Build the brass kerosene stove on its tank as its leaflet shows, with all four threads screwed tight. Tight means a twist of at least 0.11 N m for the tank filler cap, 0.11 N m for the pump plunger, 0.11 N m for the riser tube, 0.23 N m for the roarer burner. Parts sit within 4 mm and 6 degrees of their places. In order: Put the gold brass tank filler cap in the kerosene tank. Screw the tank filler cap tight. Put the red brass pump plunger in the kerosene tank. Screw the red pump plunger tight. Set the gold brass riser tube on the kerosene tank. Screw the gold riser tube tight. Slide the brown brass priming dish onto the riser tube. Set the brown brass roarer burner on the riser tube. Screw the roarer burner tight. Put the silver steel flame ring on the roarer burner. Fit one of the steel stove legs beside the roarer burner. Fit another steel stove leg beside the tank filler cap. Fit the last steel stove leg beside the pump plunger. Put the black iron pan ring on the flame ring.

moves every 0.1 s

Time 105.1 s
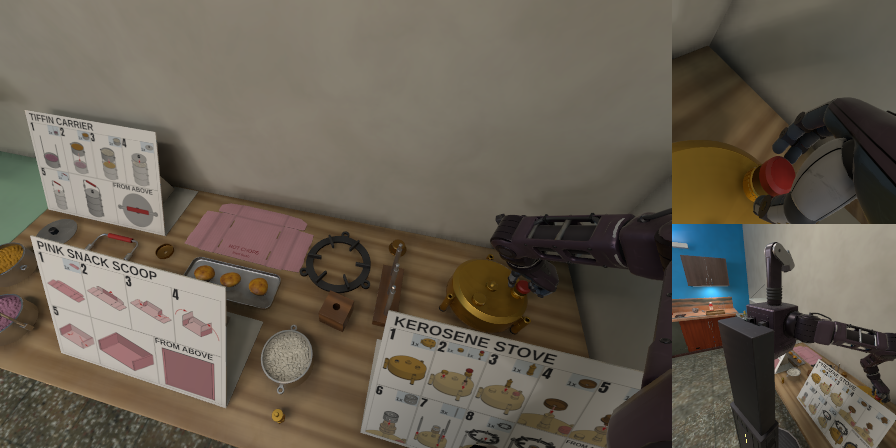C552 R605659332500600500600500491036t512515605i520564605m505563605r492534551l482533547e597566290

R499499499501446501500i500499500r500500503
R500498499501446500500l500500501
R499499499501446500500r500500502l500500501
R499500499501447500500l500500501
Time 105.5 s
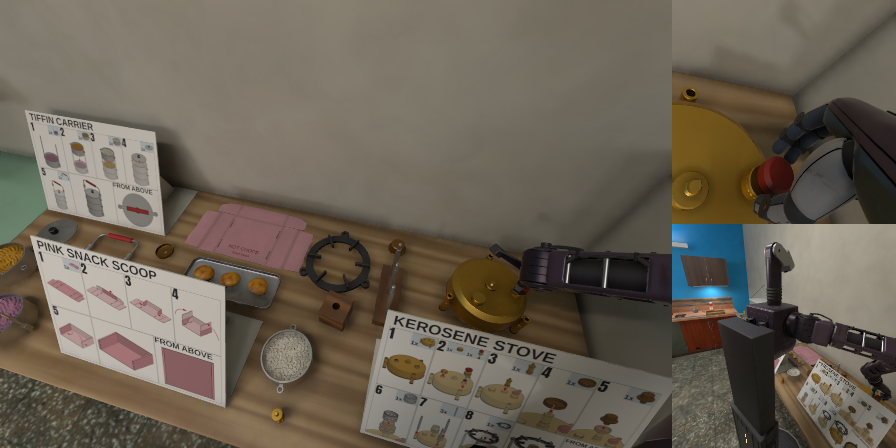C552 R604658333500600500578500563035t512515605i520563605m505563605r492534554l482533549e607564277

R499500499501446500500l500500501
R500499499500446500500
R501499500500446500500
R501499501500447501500
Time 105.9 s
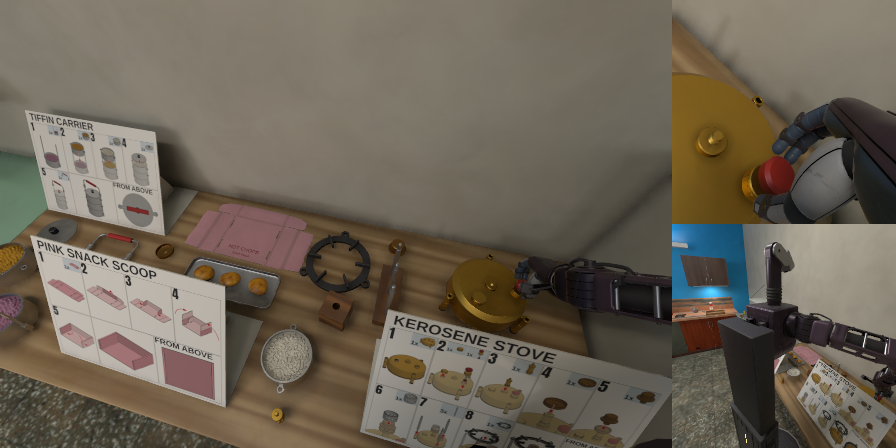C552 R604658333500600500513500599035t512515605i520563605m505563605r492534555l482533550e611563269

R500499500500446501500
R500499500500446501500e494511508
R500499500500446500500
R501500498500449500500t500505500i500496500m500496500
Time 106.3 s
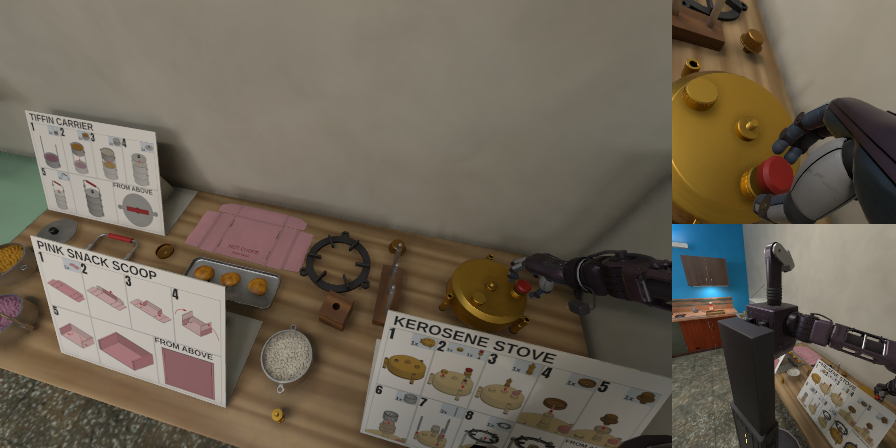C552 R604659332500600500440500580035t512515605i520563605m505563605r492534555l482533550e609566272

R499499500500461501500
R499499500500475500500t500505500i500496500m500496500
R498498500500488500500t500505500i500496500m500496500
Rt500500499i500496500m500496500
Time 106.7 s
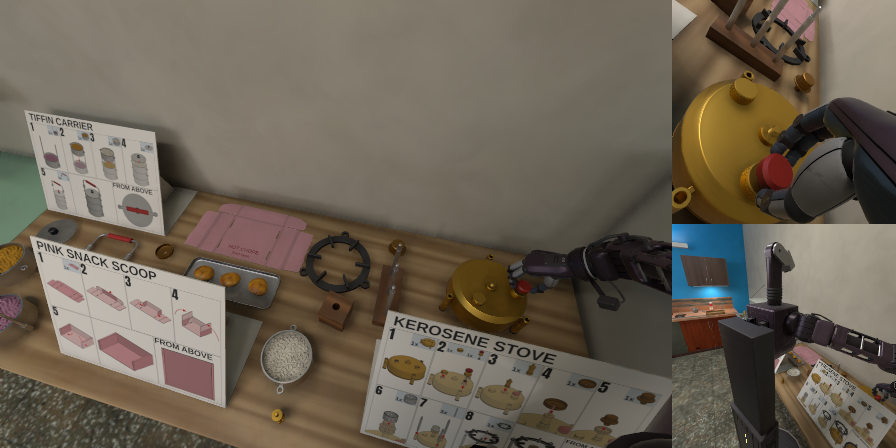C552 R605659332500600500413500549026t512519605i520558605m505558605r492534555l482533550e604571278

R499499500t500503499i499500500m501500500
Rt501509498i499498499m500498499r500500499l501500499
Rt501515497i499495499m500496498r500500498l501500498
R499499500500501500500t501515497i499493499m499494498
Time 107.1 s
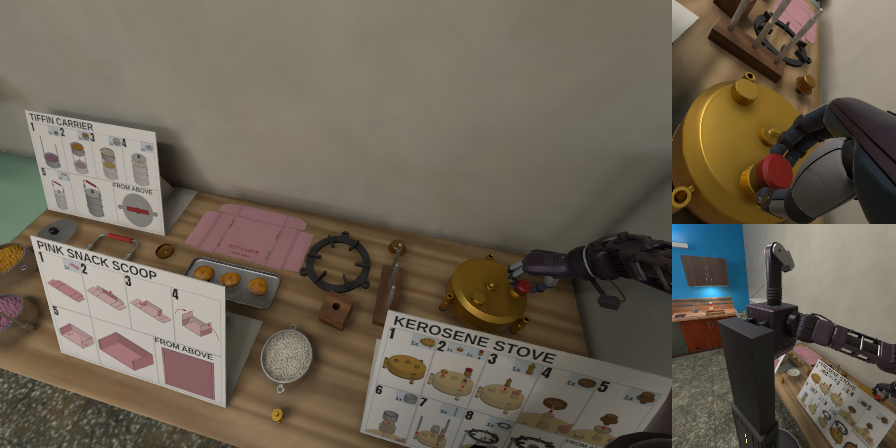C552 R605659332500600500413500549024t513521604i520558605m505557605r492534554l482533549e603572279

R498499500500507500500t501515496m500494498r500500498l501500498
R498499500500516500500i499492498m500493498r500500498l500500498
R498500500500532500500r500500498
R498500500500545499500r500500498l500500498
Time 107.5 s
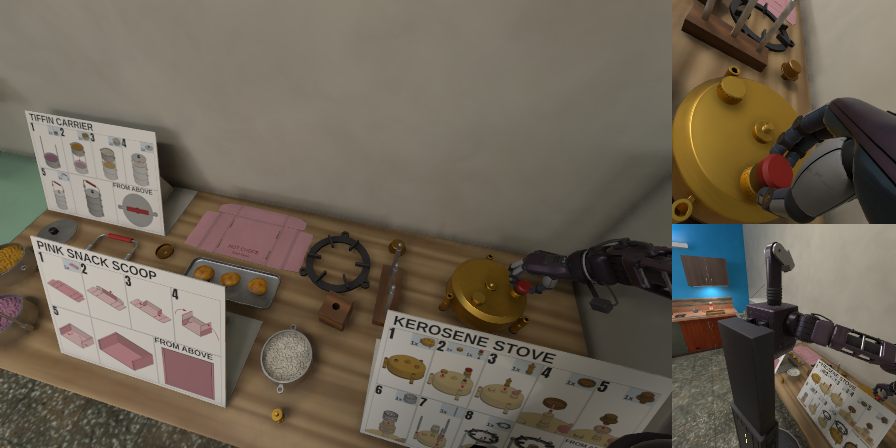C552 R605659332500600499427500568023t512521604i520557605m505556605r492534552l482533546e607569275

R499499500500552499500
R499499500501554500500t502516496i499494499r500500498l500501498
R499499501501554500500
R499499501500553500500t503516496r500500498e501499498
